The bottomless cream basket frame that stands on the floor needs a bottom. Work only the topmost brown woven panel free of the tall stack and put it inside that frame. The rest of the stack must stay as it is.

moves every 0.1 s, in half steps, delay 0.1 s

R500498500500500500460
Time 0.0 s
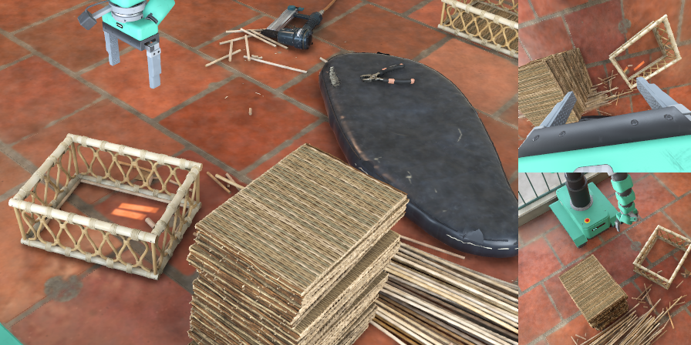C539 R442706576500600500426500568110e418591549

R511496492499496498460
R530494483495490494460
R554490475493484488460
R574490465491478484460
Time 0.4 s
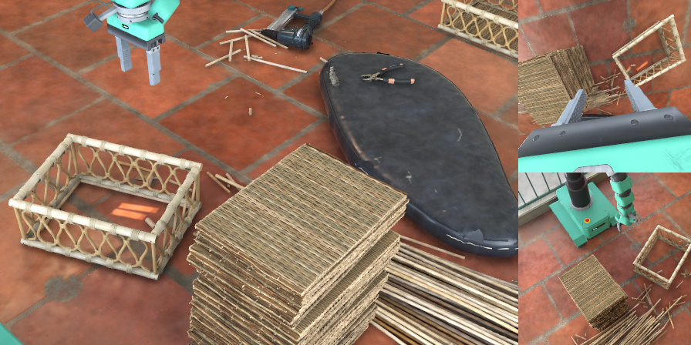C539 R447706573503600497423504563070e419591549

R583488460490474483460
R587488462490474483465
R587488462488474481500
R587488460490472480500
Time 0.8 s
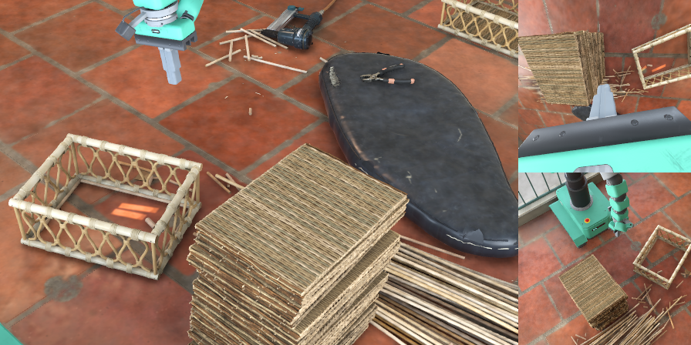C539 R465704565516598491413518547000e425592545

R586488461492472479500
R586490461493474480500
R583490460494474479500
R586488461496474478500
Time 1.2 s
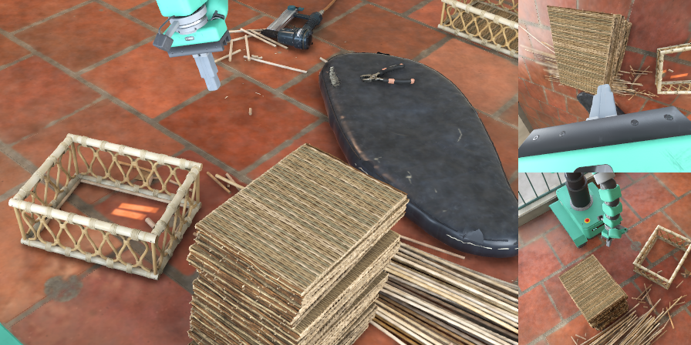C539 R485702557532594490409533527000e430594540

R585488464496472478500
R584490462496472478500
R585488464499474478500
R585488464499474478500
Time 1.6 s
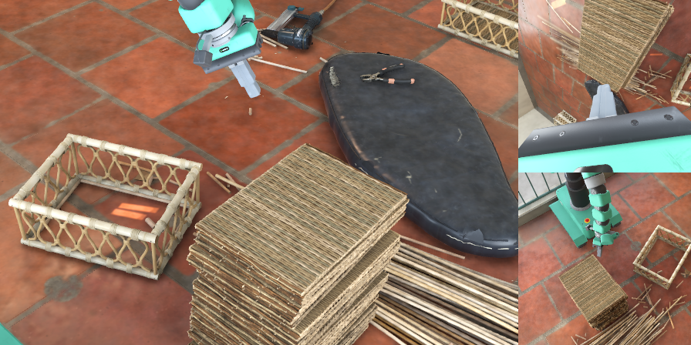C539 R504700549547588496412548507000e437596532

R573488470500476480500
R555488476501482484500
R533490488503488490500
hold
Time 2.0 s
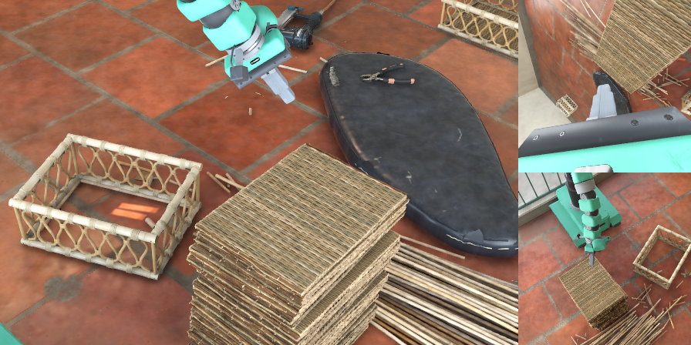C539 R518698544558582504419558494000e443600523

hold
hold
hold
hold
R502496499
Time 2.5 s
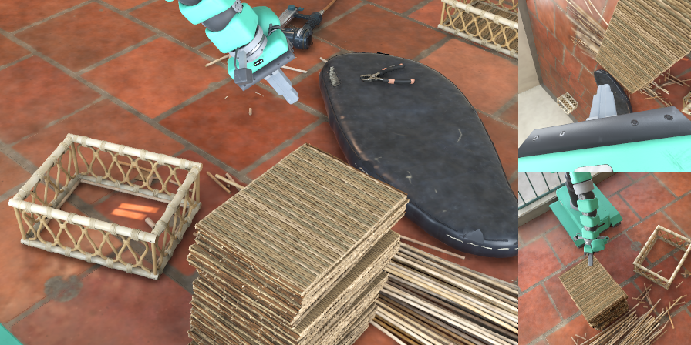C539 R519698543558581505419559493000e444600521

R502494499
hold
hold
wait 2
R499502498
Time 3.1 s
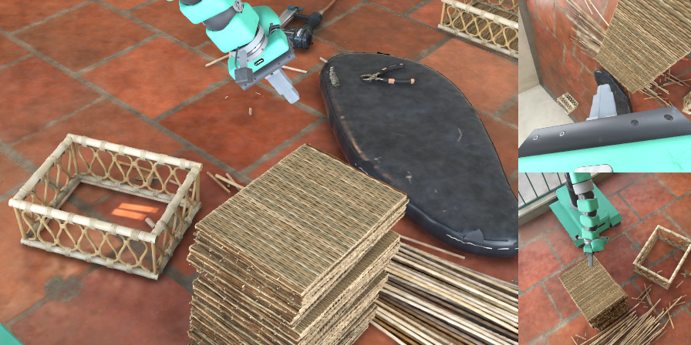C539 R519698543558581505419559493000e444600521

R499512498e500516500
R500522500e500528500
R500530500e498536501
R500538500e500542500
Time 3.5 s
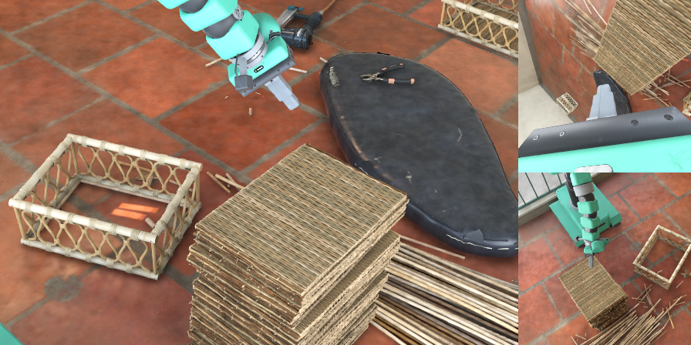C539 R519702543558581505419559493000e444603521

R500548500e502550499
R499544498e502548499
R499542498e499546498
R498538501e498544501
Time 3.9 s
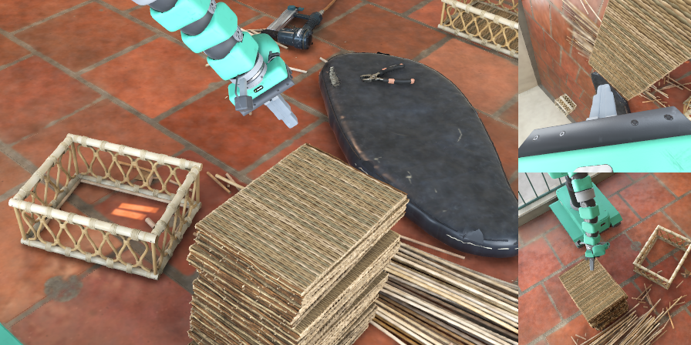C539 R519713543558581505419559493000e444613521

R498540501e500544500
R500534500e500538500
R500534500e500538500
R500534500e500538500
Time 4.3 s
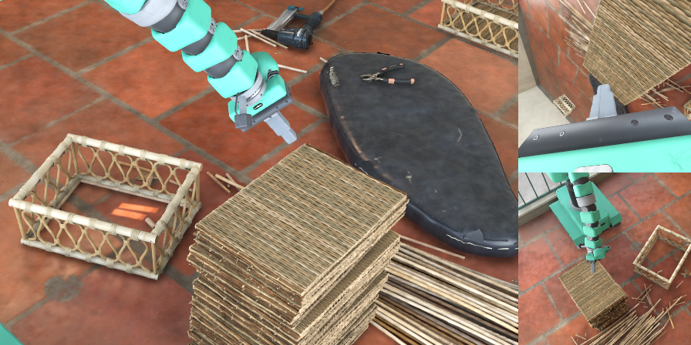C539 R519722543558581505419559493000e444622521

R499534498e500538500
R499536498e498540501
R500538500e498544501
R500538500e500544500
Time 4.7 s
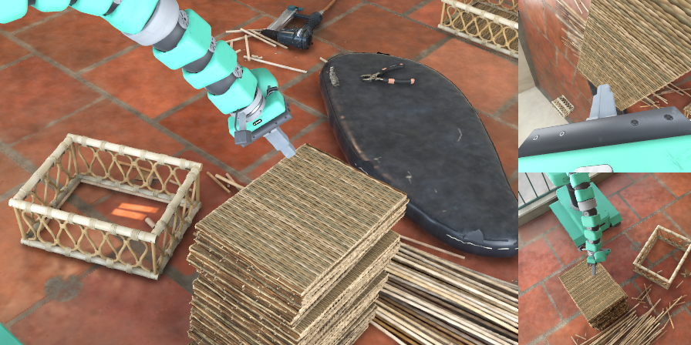C539 R519731543558581505419559493000e444631521

R499540498e500544500
R498542501e500546500
R500536500e500540500
R500534500e500538500
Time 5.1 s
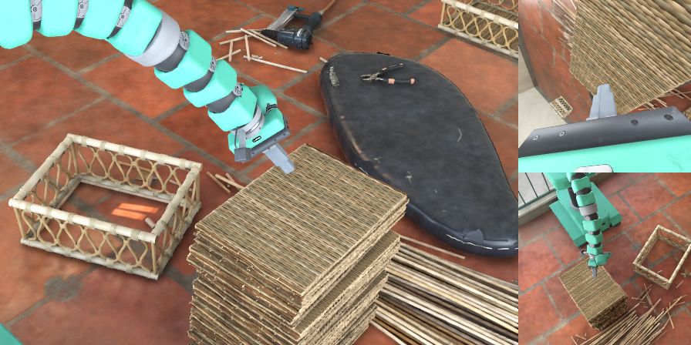C539 R519740543558581505419559493000e444641521

R500532500e500536500
R500530500e500536500
R499534498e497538500
R499534498e498538501
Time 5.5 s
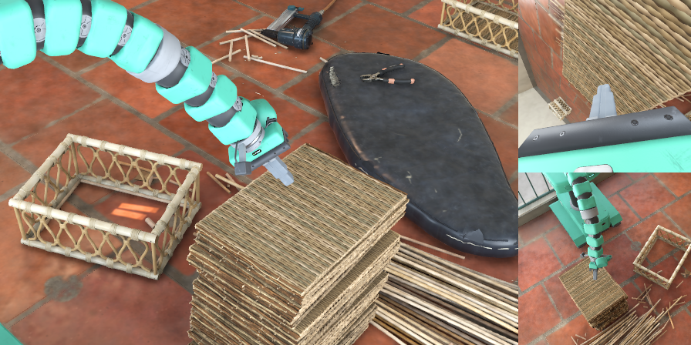C539 R519748543558581505419559493000e444649521

R500526500e498532501
R500516500
hold
R499500498
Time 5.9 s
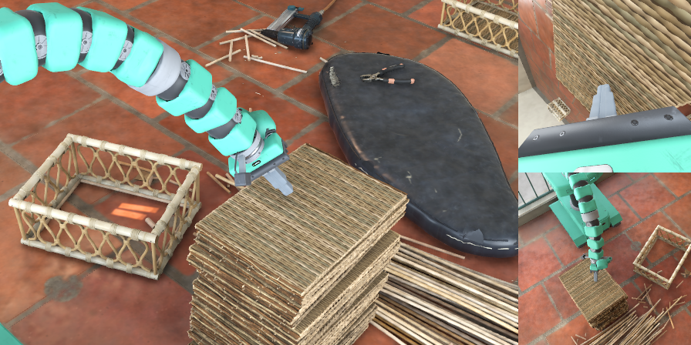C539 R519753543558581505419559493000e444655521

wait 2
R500498500
hold
R500500500
R500506500
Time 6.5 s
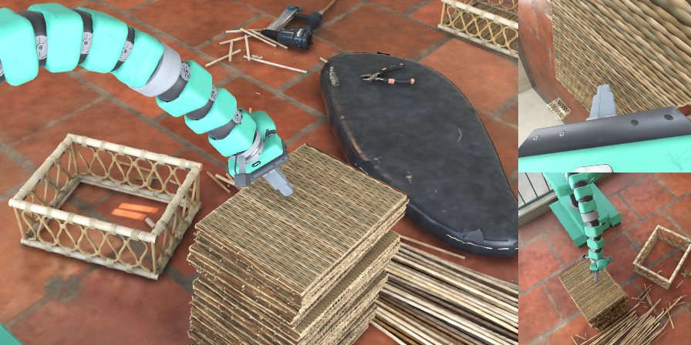C539 R519754543558581505419559493000e444656521

R500508500
R500508500
R500508500
R498508501
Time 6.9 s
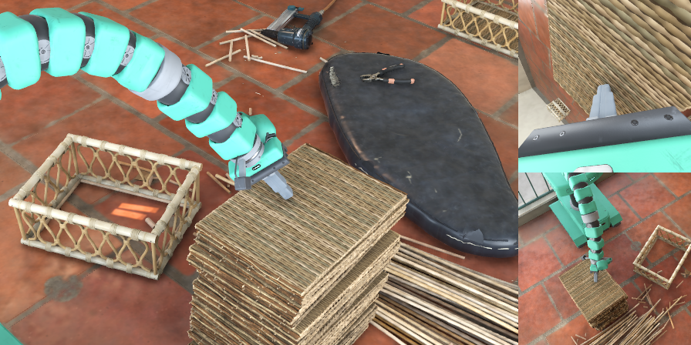C539 R519756543558581505419559493000e444658521

R499508498
R499510498
R500496500
hold
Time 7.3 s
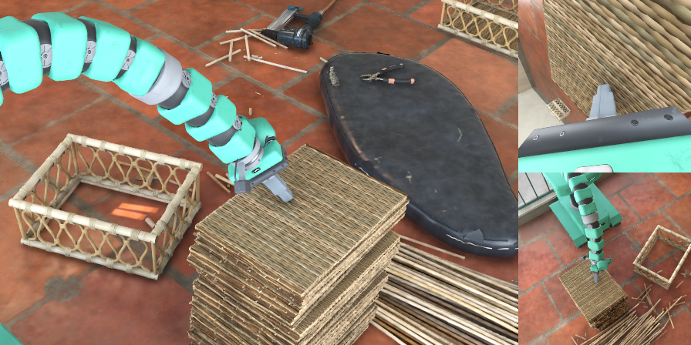C539 R519758543559581505419559493000e444660521

hold
hold
R499498498
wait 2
R497500500
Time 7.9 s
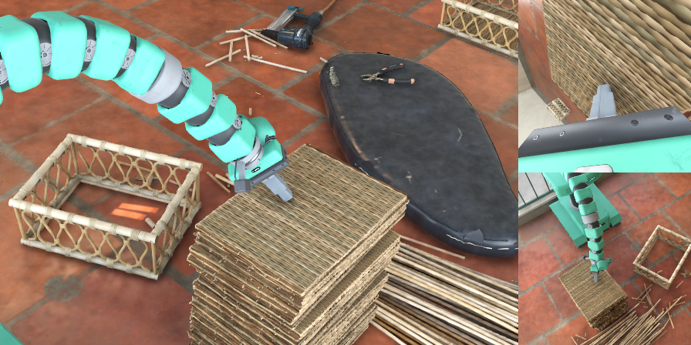C539 R519757544558581505419559493000e444659521

R492502503
R482502513
R472502523
R469502528
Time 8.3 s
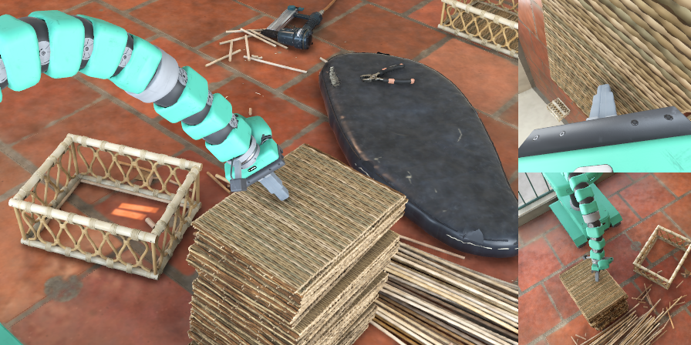C539 R516758545559581505419559493000e443659522

R469502528
R469500528
R468496527499500498510
R461476532500504490506
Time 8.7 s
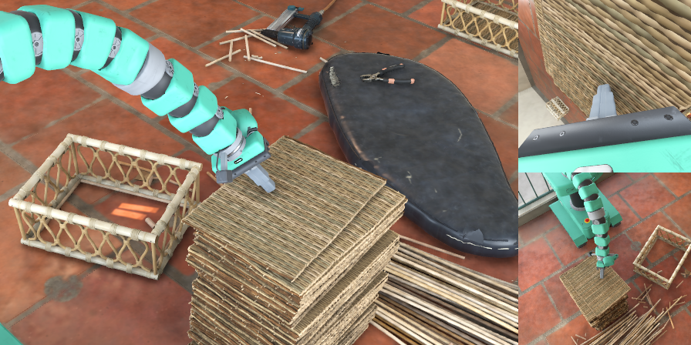C539 R510758551559581505420559493000e437659527

R458456534501512482509e427488542
R458464534500520480500
R456482535500526483514
R456492535498530484500e453528550
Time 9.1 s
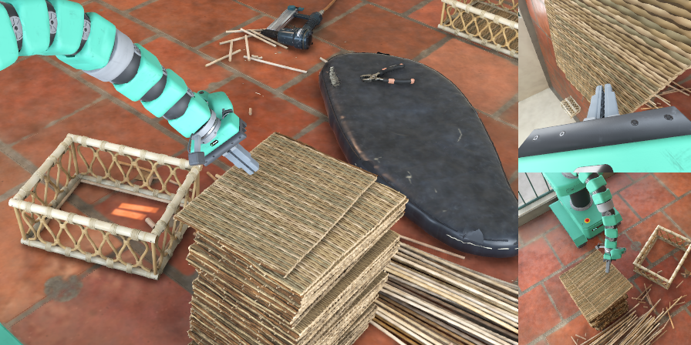C539 R501751558569572498428569502016e424658535

R456494535498530484507e461530554
R457498532496530485500e471540544
R460498530496532485506
R461502532496532485500
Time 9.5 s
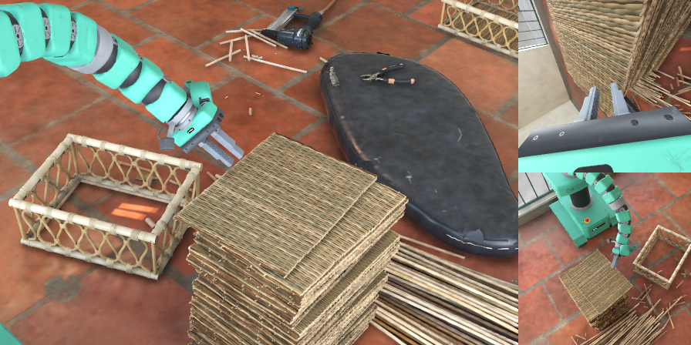C539 R492750566574564481438577516029e415664545

R465506526494530485506
R472512519492530486500e493572548
R480518513492530486504e492574556
R490526507491530484500e492588556
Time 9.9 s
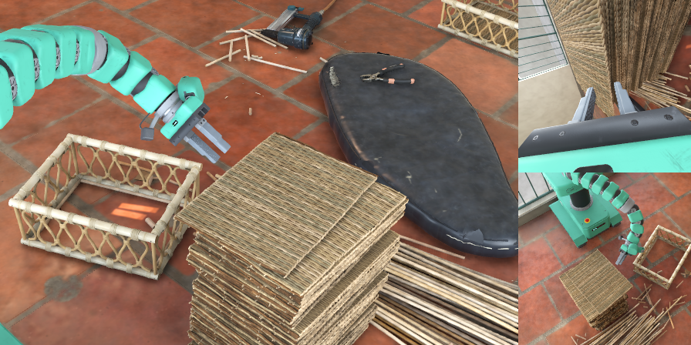C539 R486752571574557464449582525035e412677553

R499538498489528486503e492600553
R504534495490522487500e489596546
R502524493493516490500e487580530
R499510496495508494500
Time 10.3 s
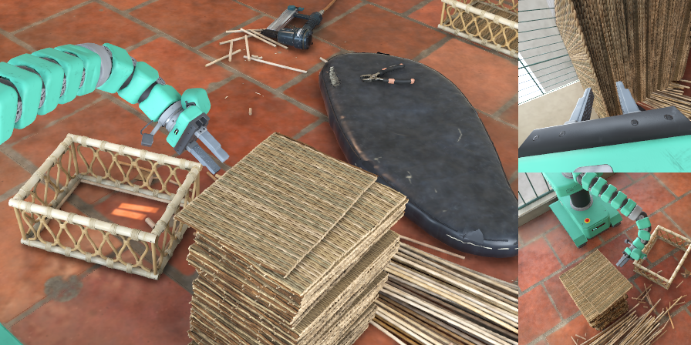C539 R485760571569546444464589529042e411697564

hold
hold
R503494500
R505496496
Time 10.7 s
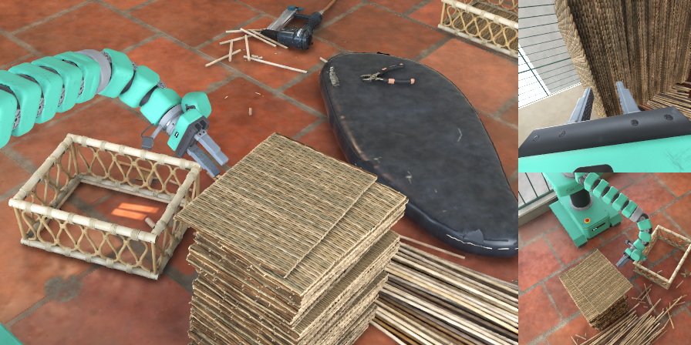C539 R485761570569544442466590528042e409702566

R516496485499496498500e512476496
R530496470499492498500e523454490
R533498460500492500500e527450482
R531498462503492500500
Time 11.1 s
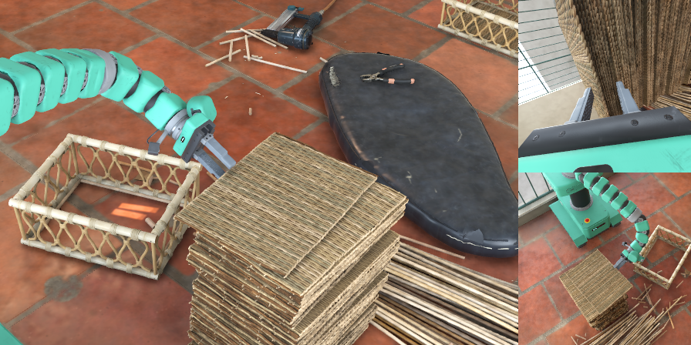C539 R490761566571543445466590526042e412698565

R526498468501494502500
R520492477501496502491
R515474486
R508454491500498500477
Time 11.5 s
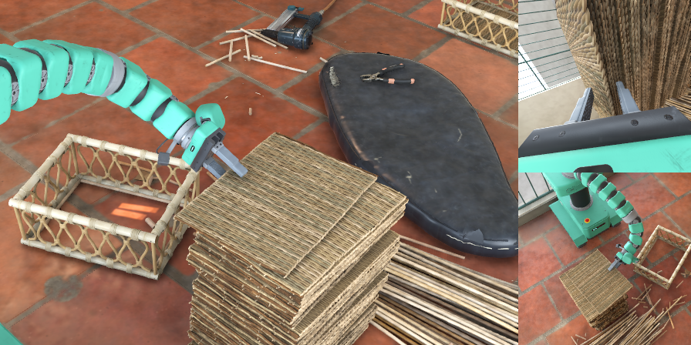C539 R496760560573544448464590525036e417691561

R510432493
R513416490500500500490
R513414488500502500489
R513420490501502502493
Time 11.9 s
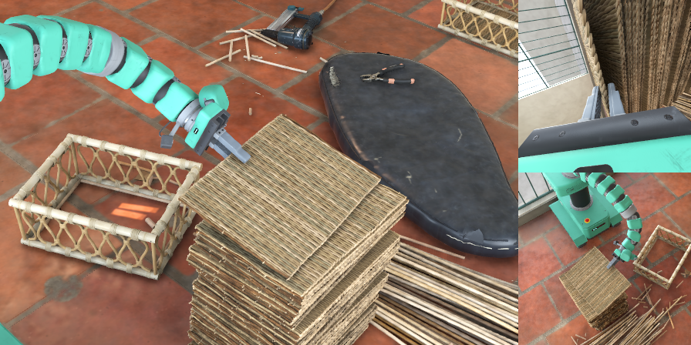C539 R498746558574543449464590524013e417678560

R510438493501502502494
R504460495
R502480499
hold
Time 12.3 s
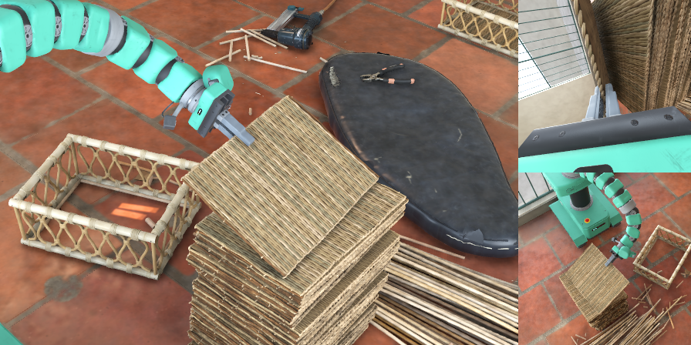C539 R500734557574543448464590525006e417667559

hold
hold
R498472501
R496446508500496500500
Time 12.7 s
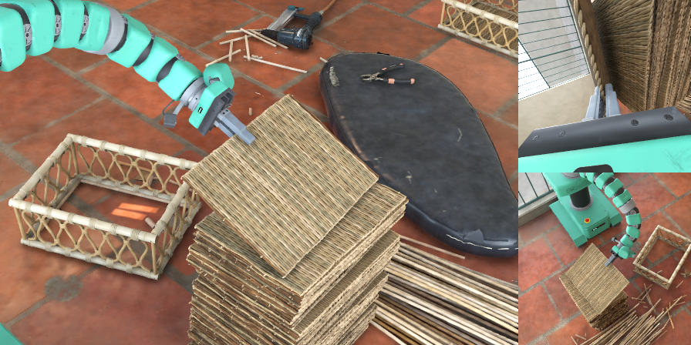C539 R500734557573544448464590525006e418666559

R487428530500486500500
R480422553499476498500
R472420569500470497500
R465436574499468498500
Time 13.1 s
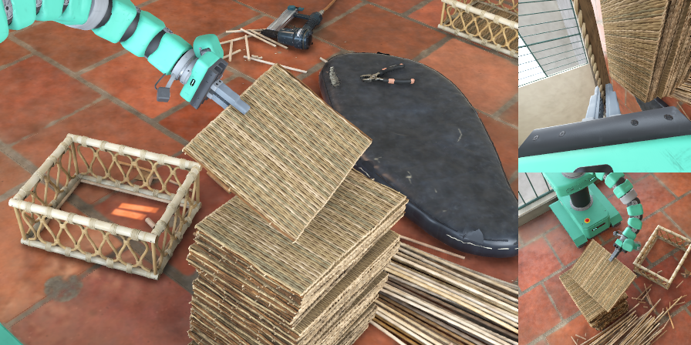C539 R497718565580544459461590520006e411653559

R462448576500466500500
R459466576500466503500
R459478568502468506500
R456494571502466509500
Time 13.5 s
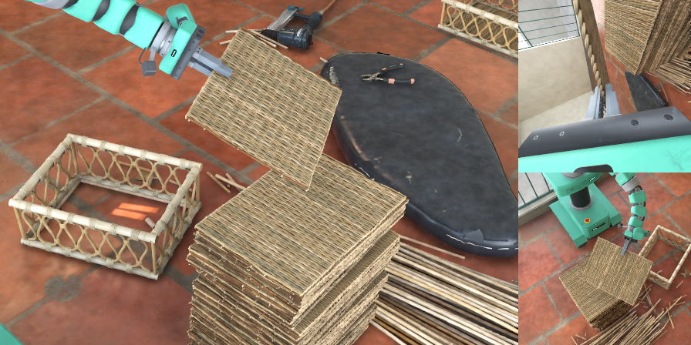C539 R488709582587546482455589509006e399642560

R455496566500466510500
R453498560500468513500
R450500557501468514500
R449500558501468514500
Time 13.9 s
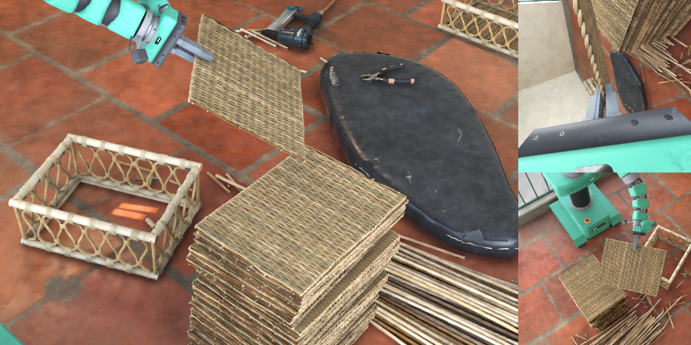C539 R477710596584554505446584497006e391636559

R448498554498468514500
R447502550495468514500
R443508548495470514500
R442514546495470516500
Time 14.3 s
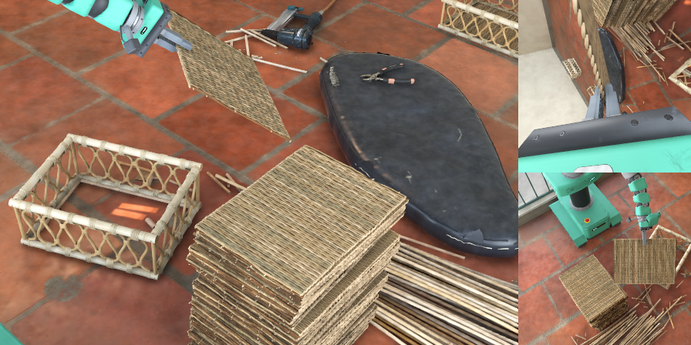C539 R465711608574563523440578481006e387630558

R441520544492468516500
R440526540492468516500
R437536540492470513500
R438544534490470513500
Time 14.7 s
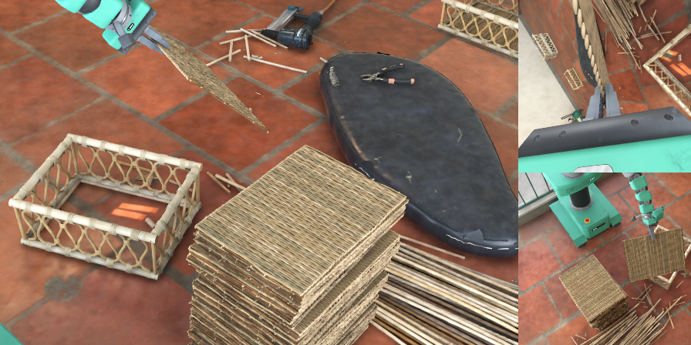C539 R451716618558573536438568462006e387626558

R434552532490468513500
R431558532490468513500
R430564530488468511500
R429570526490470510500
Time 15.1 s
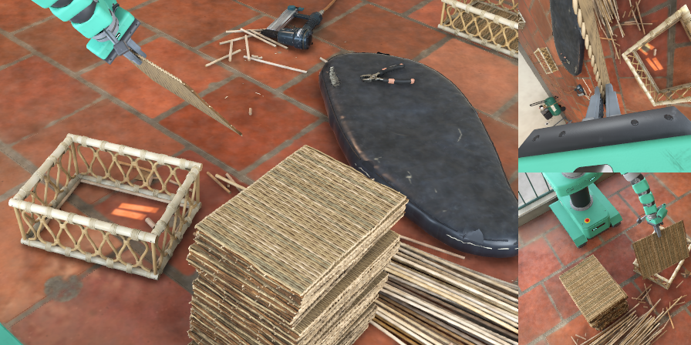C539 R436729625541581542444558441006e390631560

R432574523492470509500
R436580521492472506500
R439582518491474504500
R440582517492474503500
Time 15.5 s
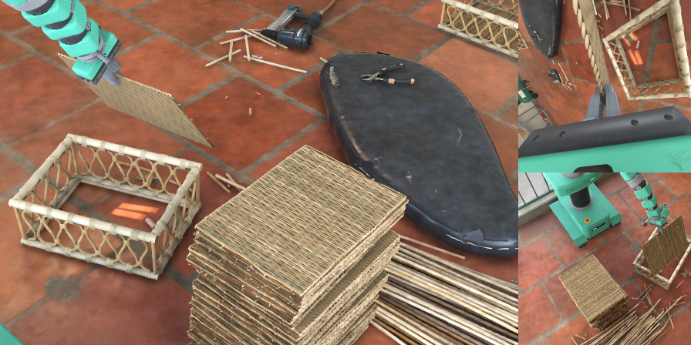C539 R421747630526586543455550426006e390643563

R441584514494476502500
R444582512494478502500
R457566510497482502500
R470546507498488501500
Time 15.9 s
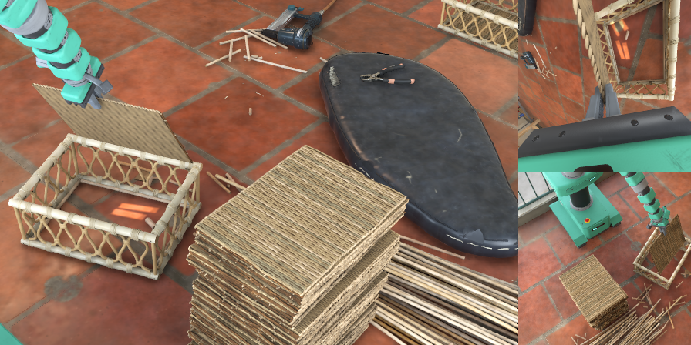C539 R409766633516589542468545416006e385657570

R484518505500494500500
hold
hold
hold
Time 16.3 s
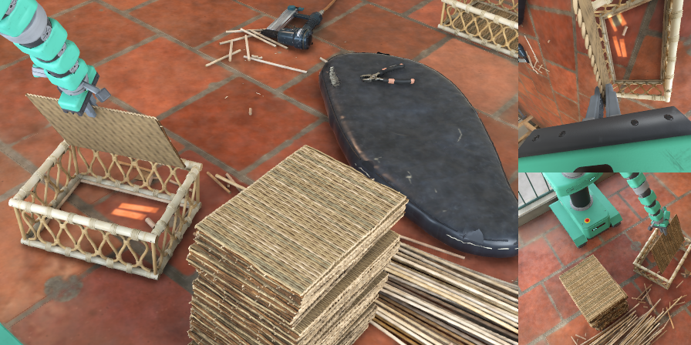C539 R406771634514590542472544415006e383662572

R497510500504496505500
R497518502507492510500
R500518503508494507500
R501512502506498501500
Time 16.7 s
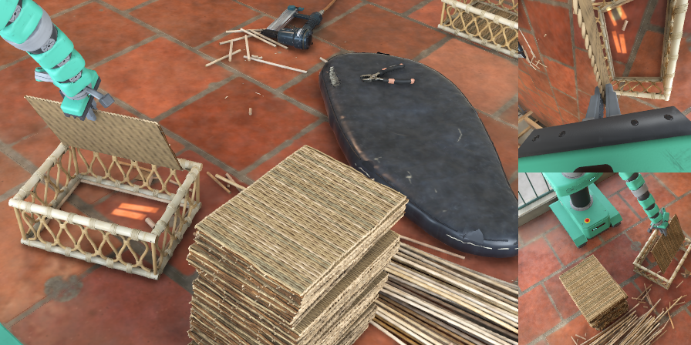C539 R406774634509589545472546415006e385665571

R501504502
hold
hold
hold
R501512502
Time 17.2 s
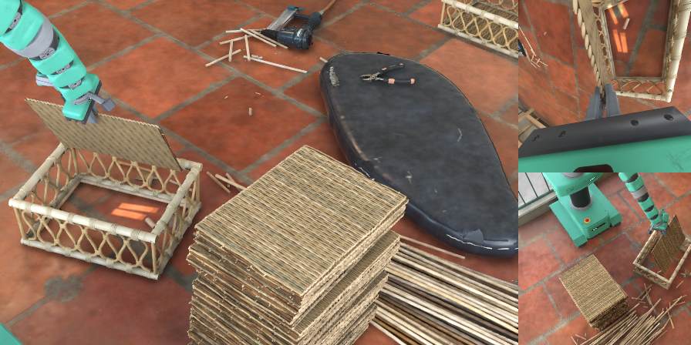C539 R406776634509588546473547416006e385668571

R501530504503500500500
R501548504506500498500
R498564501506500498500
R497570500508500497500
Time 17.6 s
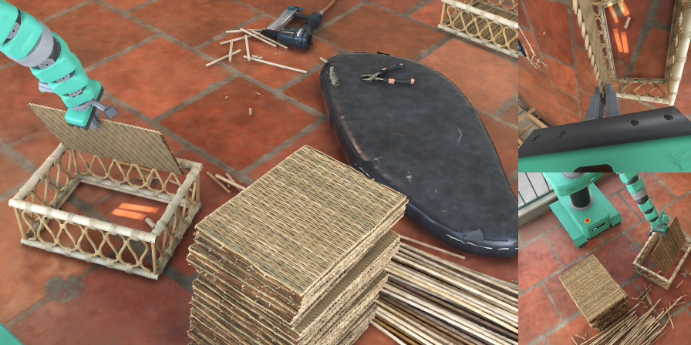C539 R406782635509587548473548417006e382676571

R498572501509500496500
R500574503511500494500e469592498
R500578503511500494500
R499580506508502497500e483596500
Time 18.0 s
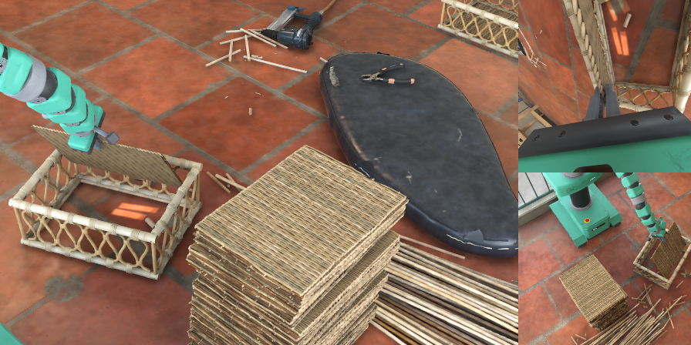C539 R407799636510584553474554420006e374697571

R503576510506500495500
R502560509
R500538507e507544502
R500516507e508520504
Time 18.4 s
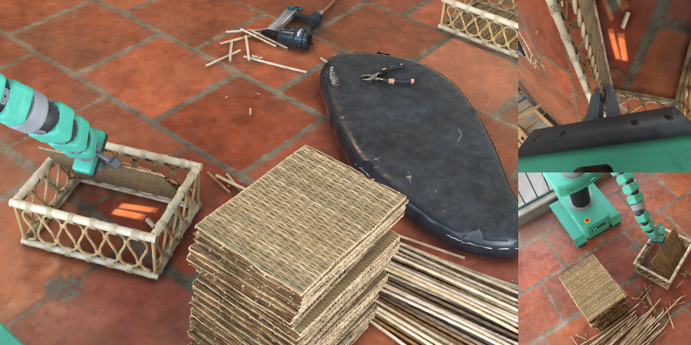C539 R407815637512582556475557422006e372716571

R500502503501500502500
R499498498
hold
hold
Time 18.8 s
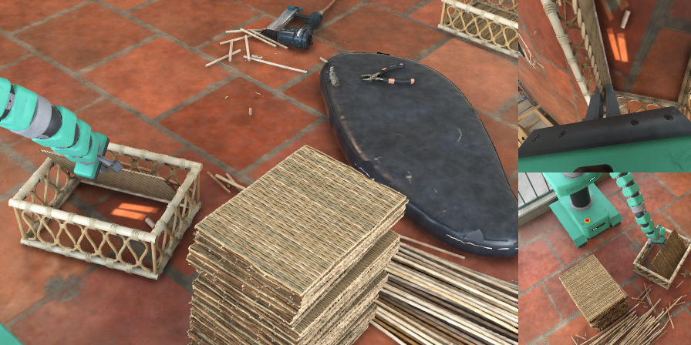C539 R407818638512582556474557422006e373718572

hold
R501496504498500501534
R503496510496500501540
R500502507494500502540
R502506499492500503540
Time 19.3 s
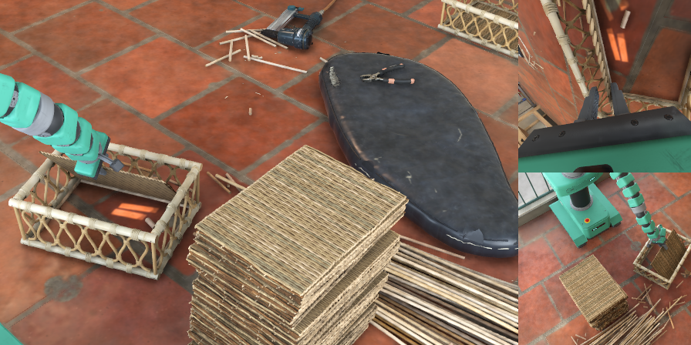C539 R408818639512583555474556421038e376716573

R500512493492500503540
R498518487491500504534
R491530474490498503500
R489538466490500503500e511522494
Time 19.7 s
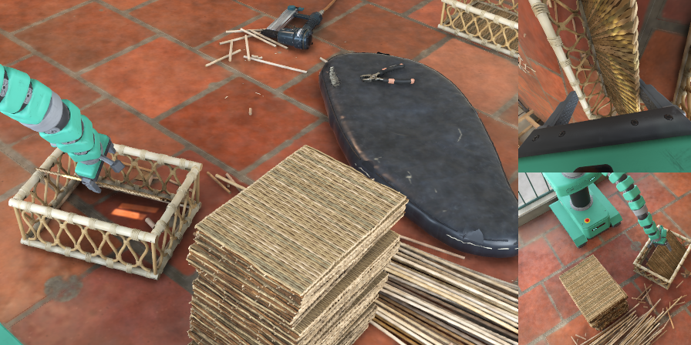C539 R407822638510586549472550418110e382716575

R487542462491500504500
R490538463491500504500
R489534468491500504500e500526493
R488528474492500503500e501520494
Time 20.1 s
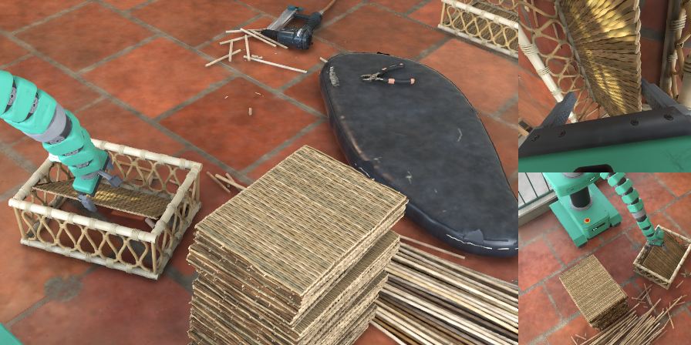C539 R405831630508590543471543414110e383721573

R492520483494500502500e504514495
R498512494496500501500e508514497
hold
hold
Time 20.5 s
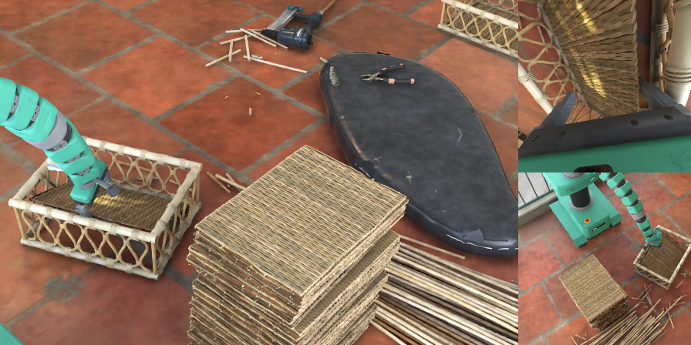C539 R404836626507592538471538412110e384724572

hold
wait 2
R500498503
hold
hold
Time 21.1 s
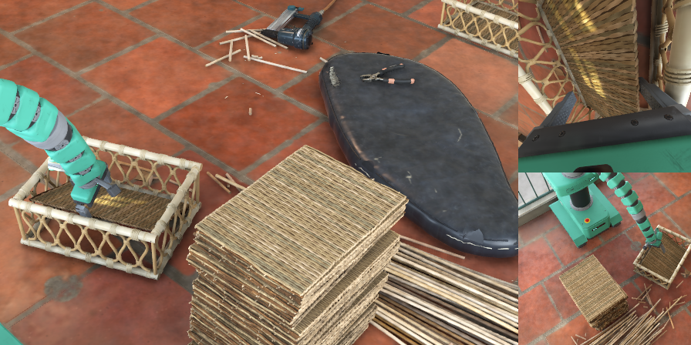C539 R403836626506592538471538412110e384724572

hold
R499486496
R498470491
R496448485
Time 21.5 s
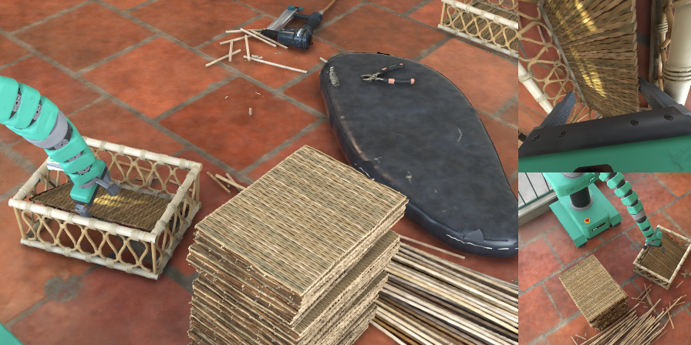C539 R403834626506592539471539413110e384723572

R492430479
R492410476
R494402475
R491402472
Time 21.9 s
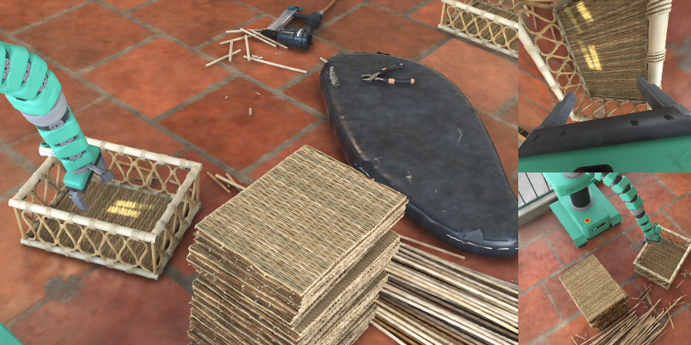C539 R401818622507592539471540413110e390705572

R492406473
R496420481
R495444484
R496470491
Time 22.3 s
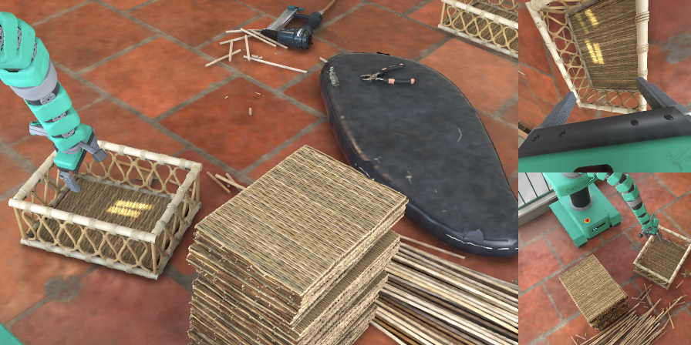C539 R400800617507592539471540413110e389686566

R496490498
R500496500
hold
hold
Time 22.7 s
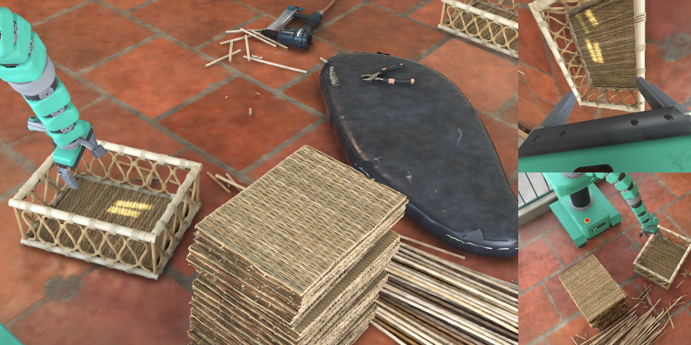C539 R400798616506592539471539413110e388682565

hold
hold
hold
hold
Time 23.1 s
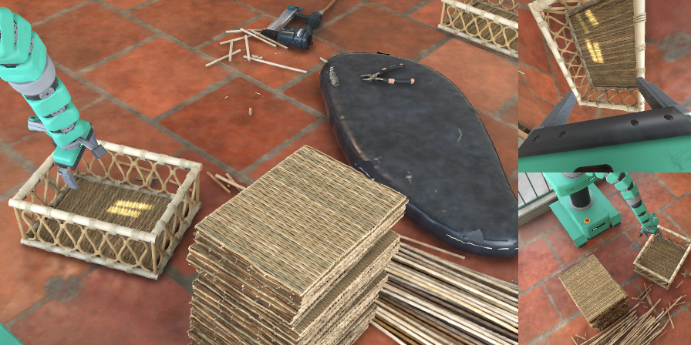C539 R400798616506592539471539413110e388682565

hold
hold
hold
hold
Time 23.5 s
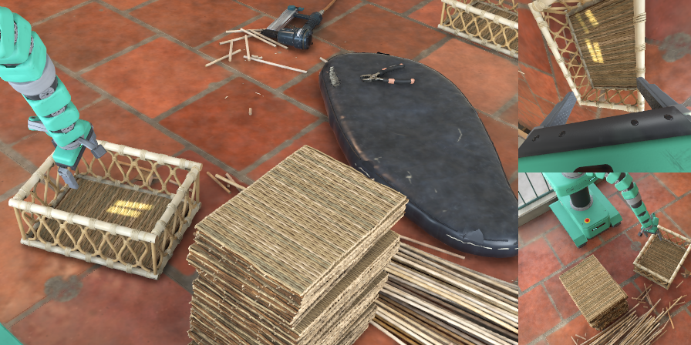C539 R400798616506592539471539413110e388682565

done
